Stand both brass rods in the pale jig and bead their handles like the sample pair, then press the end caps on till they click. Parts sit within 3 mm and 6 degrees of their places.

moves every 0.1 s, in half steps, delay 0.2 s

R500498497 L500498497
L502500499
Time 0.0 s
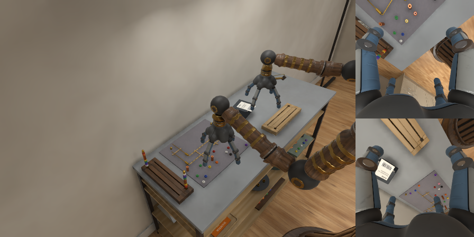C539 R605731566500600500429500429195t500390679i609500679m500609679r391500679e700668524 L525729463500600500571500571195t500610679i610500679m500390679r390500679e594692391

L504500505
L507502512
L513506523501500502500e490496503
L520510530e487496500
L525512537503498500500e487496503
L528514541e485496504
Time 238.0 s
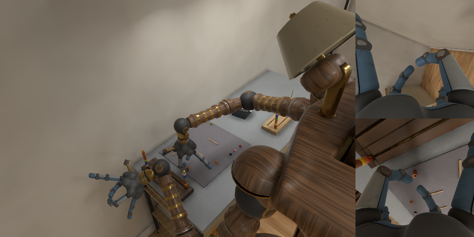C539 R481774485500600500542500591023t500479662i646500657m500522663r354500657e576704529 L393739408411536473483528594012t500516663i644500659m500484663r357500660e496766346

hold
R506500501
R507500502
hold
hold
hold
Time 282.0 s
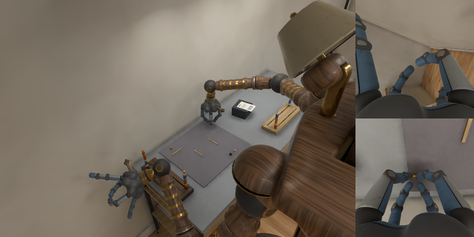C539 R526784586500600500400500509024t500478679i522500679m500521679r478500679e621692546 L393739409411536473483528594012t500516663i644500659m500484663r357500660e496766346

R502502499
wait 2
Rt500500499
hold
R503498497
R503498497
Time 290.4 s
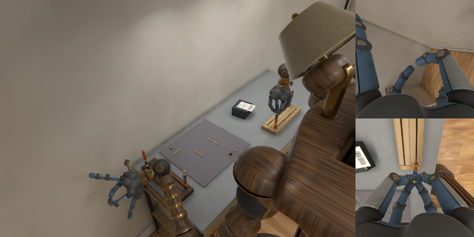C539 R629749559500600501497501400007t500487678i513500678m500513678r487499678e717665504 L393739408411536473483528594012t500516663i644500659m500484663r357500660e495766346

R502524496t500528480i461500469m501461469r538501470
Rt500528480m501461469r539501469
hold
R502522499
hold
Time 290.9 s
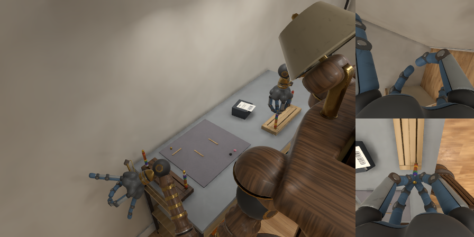C539 R629749558500600501497501400006t500487678i512501678m499513678r487499678e717666504 L393739408411536473483528594012t500516663i644500659m500484663r357500660e495766346

hold
R502514496t500526482i464499472m501463472r536501472
R502508496t500521486i470499479m501469479r530501479
R502502499t500518489i474499483m501474483r526501483
R502496499t500516490i477499485m501477485r523501485
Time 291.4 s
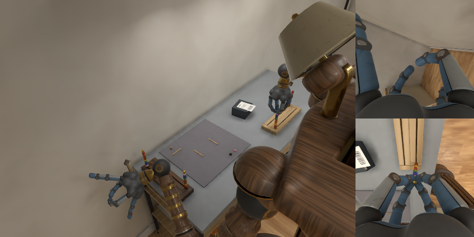C539 R629749558500600501497501400006t500487678i512501678m499513678r487499678e717666504 L393739408411536473483528594012t500516663i644500659m500484663r357500660e495766346

R502496496t500515491i480499487m501479486r520501487
Rt500514492i481499488m501480488r519501488
Rt500513493i483499489m501481489r518501489
Rt500512493i483499490m501482490r517501490
Ri484499490m501483490r516501490
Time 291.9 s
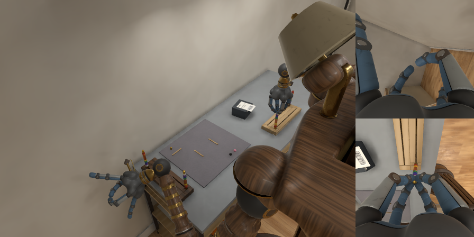C539 R629749558500600500497500400008t500487679i513501678m499514679r486499678e717666504 L394738409411536473483528594012t500516663i644500659m500484663r357500660e495766346

Rt500511494i485499491r516501491
R502498496m501484491
R502498493
R504500492r515501491
R507500492
R507500492
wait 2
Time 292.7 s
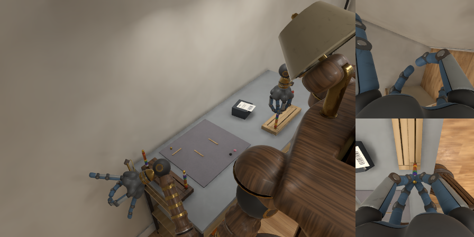C539 R630749558500600500497500400008t500487679i513501678m499514679r486499678e718666503 L394738409411536473483528594012t500516663i644500659m500484663r357500660e495766346

hold
Rt500506497i493500496m501492496r508500496
Rt500499500i499500500m500499500r501500500
Ri501500500m500501500r499500500
Rt500498500i501500500m500502500r498500500
Rt500498499i502500499m500502499r498500499
Rt500497499i503500499m500503499r497500499
Rt500493500i508500500m501507500r492501500
Rm501506500r493501500
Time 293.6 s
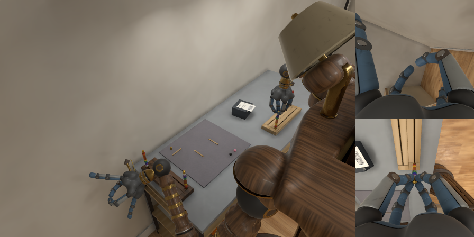C539 R630749557500600500497500400013t500484679i515501679m499516679r483499679e718666502 L394738409411536473483528594012t500516663i644500659m500484663r357500660e495766346

Ri505499501r496501501
hold
hold
hold
R499478496t500501500i499500500m500499500r502500500
R496456495500502500500
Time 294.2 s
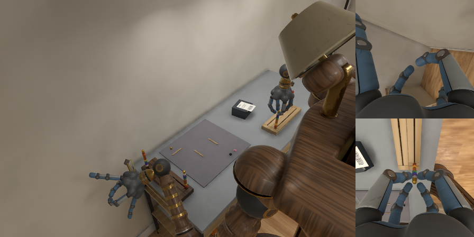C539 R630749557500600500497500400026t500477679i522500679m500523679r477500679e718666502 L394738409411536473483528594012t500516663i644500659m500484663r357500660e495766346

R479442494500508500500e488468517
R453442489500516500500e475466533 Le500496500
R427472487500526500500e458484552
R406504483500532500500e443510567
R399516484500534500500e433516573
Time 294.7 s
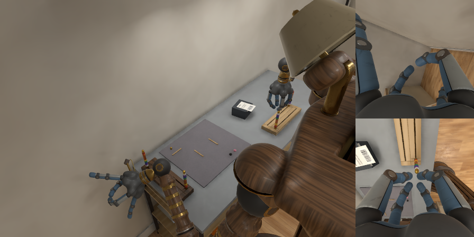C539 R625738556500600501490501400024t500478679i522500679m500522678r478500679e716659505 L394738408411536473483528594012t500516663i644500659m500484663r357500660e496765346

R401522483500534500500e430518570
R402522481498534501500e426518568
R402518481501534502500
R402518481501536502500
R400522481501536502500
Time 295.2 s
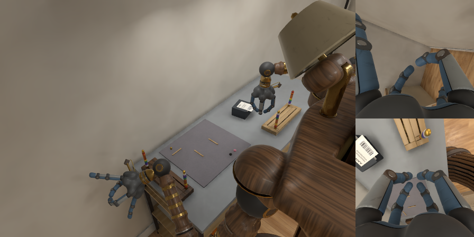C539 R598742553501600500459500409024t500478679i522500679m500522678r479500679e698662524 L394739409411536473483528594012t500516663i644500659m500484663r357500660e495766346

R400522481500534500500e409520553
R401520483500534500500
R402520481501534502500
R402520481501534502500
R402520481501536502500
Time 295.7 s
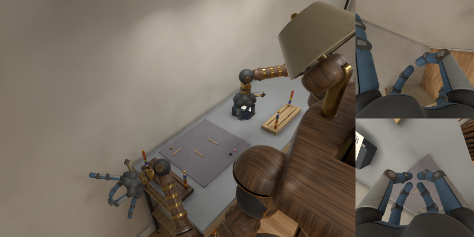C539 R570749549501600500431501428024t500478679i522500679m500522678r479500679e673668539 L393739409411536473483528594012t500516663i644500659m500484663r357500660e495766346

R401520483501536502500e399520525
R401520483501534502500
R401518483501534502500
R402520481501534502500
R404520483501534502500e402524503
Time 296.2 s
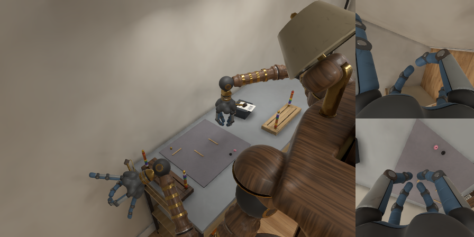C539 R543755545501600500411501455024t500478679i522500679m500522678r479500679e646675547 L393738409411536473483528594012t500516663i644500659m500484663r357500660e496766346

R404520483501534502500e401518498
R402520484503534503500e401520493
R401520483503536503500e402522487
R402520481501536502500e401518483
R404522483501534502500e401518477
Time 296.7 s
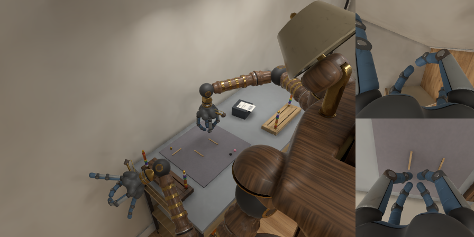C539 R515761541501600500401501487024t500478679i522500679m500522678r479500679e618681548 L393739409411536473483528594012t500516663i644500659m500484663r357500660e496766346

R403520486501534502500e402518471
R403520486501534502500e403516466
R402520484503534503500e400518460
R402520484503534503500e401514454
R405520484503534503500e402510449
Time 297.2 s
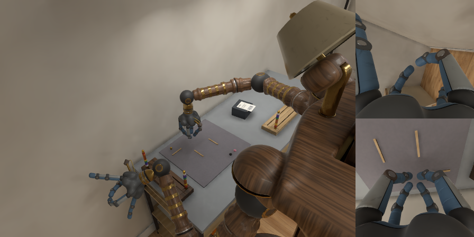C539 R487767537502600499402502522024t500478679i522500679m500522678r479500679e590685541 L393739408411536473483528594012t500516663i644500659m500484663r357500660e496766346

R409518486503534503500e405508443
R417516487501530502500e412506440
R438512491501522502500
R459508494503514503500
R483502498501508504500
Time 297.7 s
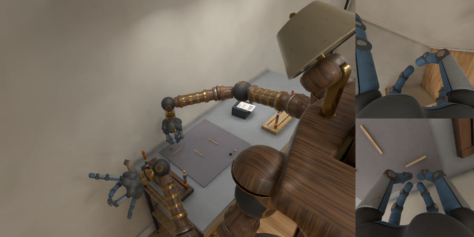C539 R461773533502600499414502552024t500478679i522500679m500522678r479500679e563688527 L393739408411536473483528594012t500516663i644500659m500484663r357500660e496766346

hold
hold
hold
hold
hold
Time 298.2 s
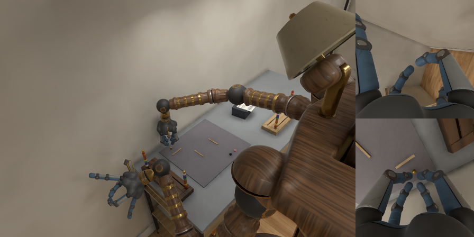C539 R455775532500600500418500558024t500478679i522500679m500522678r479500679e558688523 L393739408411536473483528594012t500516663i644500659m500484663r357500660e496766346

R503498500
R504498502
hold
hold
hold
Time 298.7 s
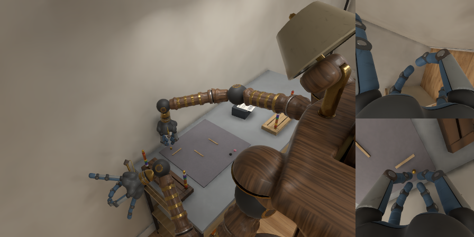C539 R455775532500600500418500558024t500478679i522500679m500522678r479500679e558688523 L393739408411536473483528594012t500516663i644500659m500484663r357500660e496766346

R504512499
R504528499
R504544499
R504550499
R504544499
R504530499
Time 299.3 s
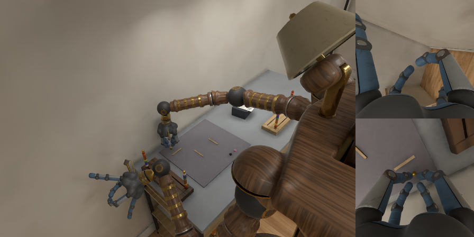C539 R455781532500600500418500558024t500478679i522500679m500522678r479500679e558692521 L393739408411536473483528594012t500516663i644500659m500484663r357500660e496766346

R504516499
hold
hold
Rt500505500i495500500m500496500r505500500
hold
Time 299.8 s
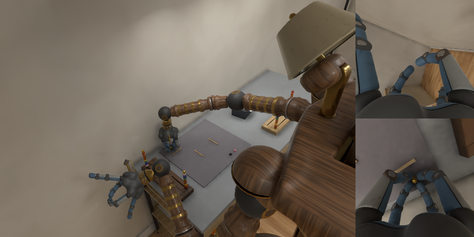C539 R455788532500600500418500558024t500478679i522500679m500522678r479500679e557696519 L393739408411536473483528594012t500516663i644500659m500484663r357500660e496766346

Rt500505500i495500500m500496500r505500500
Rt500505500i495500500m500495500r506500500
Rt500505500i495500500m500495500r505500500
Rt500506500i494500500m500495500r506500500
Rt500504498i494500497m500495498r506500497
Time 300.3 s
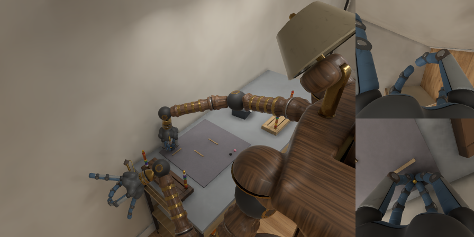C539 R455788532500600500418500558013t500485679i516500679m500517679r484500680e557696519 L393739408411536473483528594012t500516663i644500659m500484663r357500660e496766346

Rt500511492i483500489m500484490r517500489
Rt500518487i473500481m501474482r527500481
Rt500520487i471500479m501472480r530500479
Ri472500480r529500480
hold
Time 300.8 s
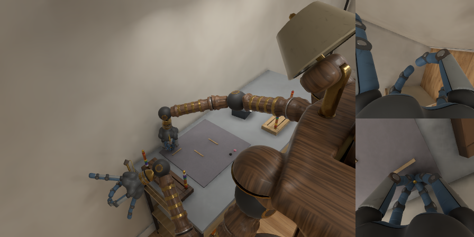C539 R455789532500600500418500558008t500487678i514500679m499514678r487500679e557696519 L393739408411536473483528594012t500516663i644500659m500484663r357500660e496766346

hold
Ri473499481m502474482r528501480
R504486499e490490498
R504466499e497478505
R511442504
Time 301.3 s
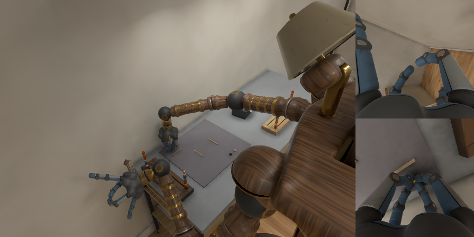C539 R455788532500600500418500558007t500487678i513501678m499514678r487499679e557696519 L393739408411536473483528594012t500516663i644500659m500484663r357500660e496766346

R525424508500502500500
R551426518500506500500
R581452530499510498500e571484553
R598472539499512498500i473498481r528502480e585492554
R602480540499514498500e592498549
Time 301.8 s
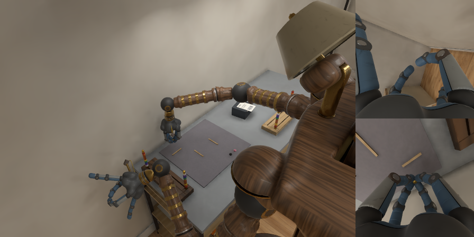C539 R463772535500600501420499560007t500487678i513501678m499514678r487499679e565689528 L393739408411536473483528594012t500516663i644500659m500484663r357500660e496766346

R603482538499514498500e591502542
R603484538499514498500e591502536
R603484538499514498500e592500531
R603484538499512498500e593500525
R603484538499512498500e592496521
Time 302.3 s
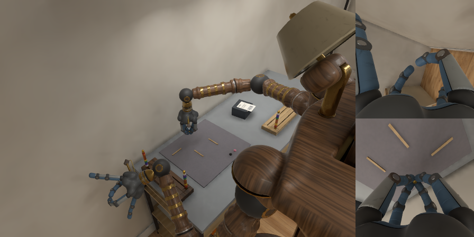C539 R490767545499600501428499570007t500487678i513500678m499514678r487500679e592687542 L393739408411536473483528594012t500516663i644500659m500484663r357500660e496766346

R603484538499514498500e591494517
R601482539499514498500
R601482539499514498500
R600482537499514498500e587496502
R600482537499512498500i473497481m503474482r528503480e582488500
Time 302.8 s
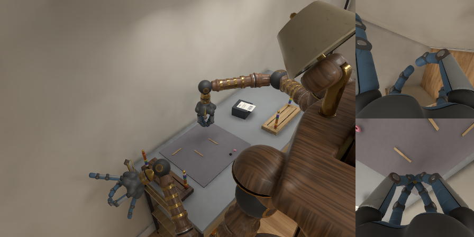C539 R518762556499600501438499578007t500487678i513500678m499514678r487500679e620686547 L393739409411536473483528594012t500516663i644500659m500484663r357500660e496766346

R600482537499512498500e581490496
R599484536499514498500e581494491
R599482536499514498500e580496487
R599482536499514498500e575492485
R599482536499512498500e577490481
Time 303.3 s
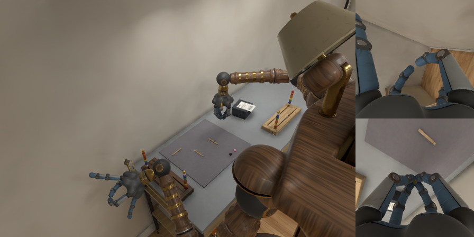C539 R546758567500600500448499586007t500487678i514500678m499514678r487500678e646684546 L393738409411536473483528594012t500516663i644500659m500484663r357500660e496766346

R599482536502512499500e573490479
R599482536502514499500e569488477
R599482536499514498500e565488475
R599482536499512498500e561490474
R599482536500512500500e560488472
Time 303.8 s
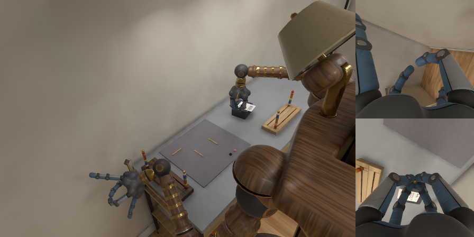C539 R574753577500600500460500592007t500487678i514500678m499514678r487500678e670682539 L394738409411536473483528594012t500516663i644500659m500484663r357500660e496766346

R597482534502514499500
R597480534500514497500
R596480536499512498500
R599482536500512500500e544486472
R599482536502514499500e543480473
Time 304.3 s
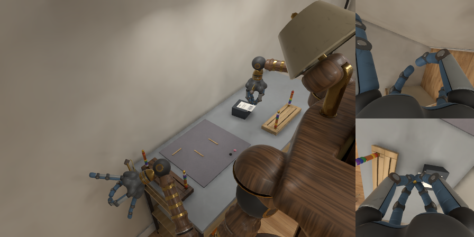C539 R602749588500600500471500596007t500487678i514500678m499514678r487500678e687679531 L394738409411536473483528594012t500516663i644500659m500484663r357500660e496766346

R599480536502514499500e535484477
R597482534502512499500e533494474
R599480536502512499500e526490479
R599482536502514499500e525486480
R597482534502514499500e520490484
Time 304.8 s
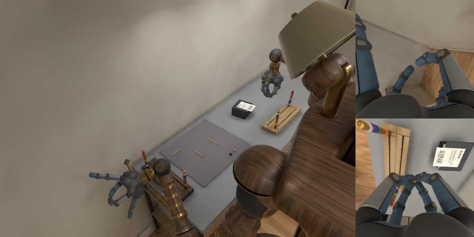C539 R629744598500600500483500599007t500487678i514500678m499514678r487500678e700676522 L393738409411536473483528594012t500516663i644500659m500484663r357500660e495766346

R597480534500512500500e516488487
R597482534500512500500e512486490
R595482534502514499500e509484492
R592482534502512499500
R578484527502510499500
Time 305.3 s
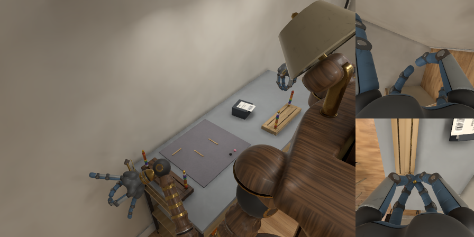C539 R657740609499600500496500600007t500487678i514500678m499514678r487500678e706672516 L394738409411536473483528594012t500516663i644500659m500484663r357500660e496766346

R555488517500508497500
R530492509
R510494502
hold
hold
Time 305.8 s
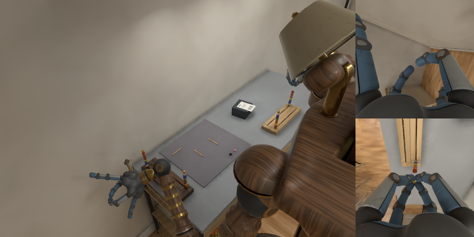C539 R673738615500600499503501600007t500487678i514500678m499514678r487500678e707670516 L394738409411536473483528594012t500516663i644500659m500484663r357500660e496766346

hold
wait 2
R498498494
hold
R499496496
Rt499518488m503473481r528502481
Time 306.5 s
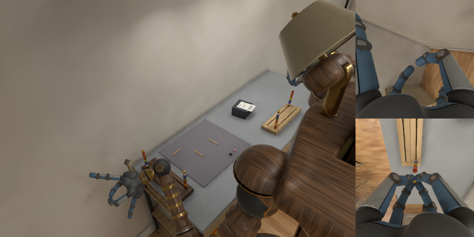C539 R673738614500600500503500600007t500487678i514500678m499514678r487500678e707670516 L394738409411536473483528594012t500516663i644500659m500484663r357500660e496766346

hold
hold
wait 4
R500514497501502502500
R500530497
R500538497e497516500
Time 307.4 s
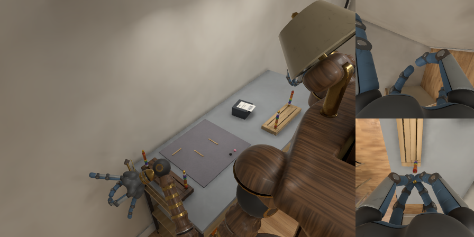C539 R673737614500600500503500600007t500487678i514500678m500514678r487500678e707670516 L394738409411536473483528594012t500516663i644500659m500484663r357500660e496766346

R499536496
R501526494
R499516496
R500506497
hold
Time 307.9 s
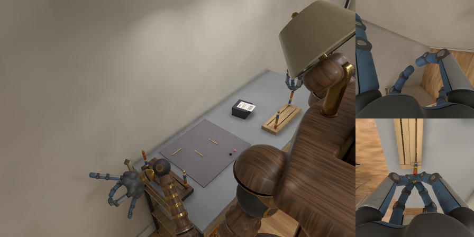C539 R673747614500600500504500600007t500487678i514500678m500514678r487500678e707675515 L394738409411536473483528594012t500516663i644500659m500484663r357500660e496766346

hold
hold
R500502497t500525483i463498472m503465473r536501472
R500508497t500527481i461498469m502463470r538501469
R499510496i461498468m502462469r539501469
R499514496
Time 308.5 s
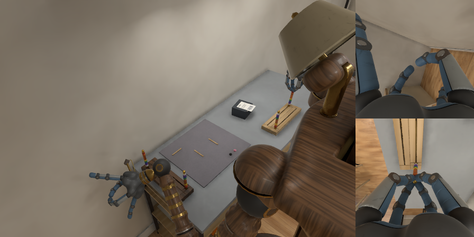C539 R673749614500600500504500600007t500487678i513500678m500514678r487500678e707676515 L394738409411536473483528594012t500516663i644500659m500484663r357500660e496765346

R499520498
R499522498
R500522497t500528480i461500469m500463470r539500468
hold
hold
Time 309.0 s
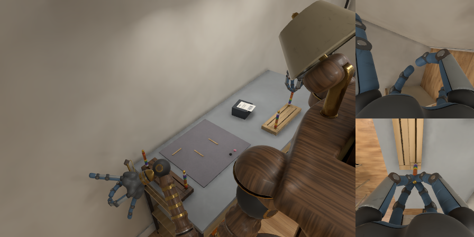C539 R672749614500600501504499600006t500487678i513500678m500513677r487499678e706677515 L393739408411536473483528594012t500516663i644500659m500484663r357500660e496765346

R500514497t500523484i468500476m501469477r534501475
R499506496t500519488i473500481m501474482r529501480
R501500494500500500500t500517490i476500485m501477486r525501484
R502496496t500514492i479499487m501480488r522500486
R501494494t500513492i481499488m501482489r521500487
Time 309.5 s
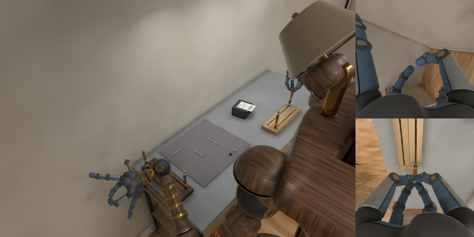C539 R672749614500600500504500600007t500487678i513501678m499514677r487500678e706677515 L393739409411536473483528594012t500516663i644500659m500484663r357500660e495765346

Rt500512493i482499489m501483489r519500488
Ri483499490m501484490r519500489
R500496497t500511494m501484491r518500490
Ri485499491m501485491r517500490
R499496498t500510494
R497496500
R496498501m501486492
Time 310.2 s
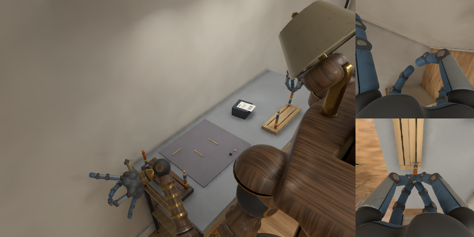C539 R673749614500600500504500600008t500487679i513500678m499514678r486500679e707676515 L393738409411536473483528594012t500516663i644500659m500484663r357500660e496766346

R496498501i485499492
R494498502
R494498502e492492509
Re493494508
hold
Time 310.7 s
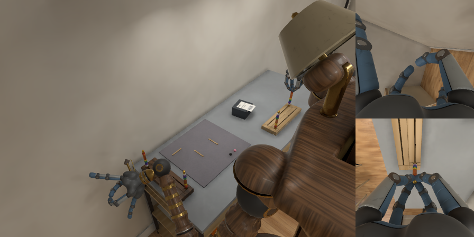C539 R671749615500600500504500600008t500487678i514500679m499514678r486500679e706676516 L394738409411536473483528594012t500516663i644500659m500484663r357500660e496765346

R500498497
hold
Rt500507496i489500494m501489494r512500493
Rt500502499i496500498m500496498r504500498
Rt500499500i501500500m500501500r499500500
Rt500499500i501500500m500501500r499500500
Rt500498500i502500500m500502500r499500500
Rt500498500i502500500m500502500r498500500
Rt500494500i506500500m500506500r493500500
Rt500494500i507500500m501506500r492500499
